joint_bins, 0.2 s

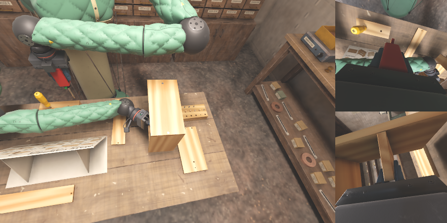R joints 39 32 -83 106 -50 -54 11, 730 47 163, 93 36 -5, -7 4 -100, 16. L joints 80 2 -99 126 77 -89 100, 355 -207 306, -1 2 -100, 43 90 1, 42. Torso joints 891. Base. Camera 950 -182 868, -35 39 -85, 58 80 13

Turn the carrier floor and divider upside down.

132 132 134 142 172 137 135 0 120 114 120 118 119 131 134 74 127 128 128 128
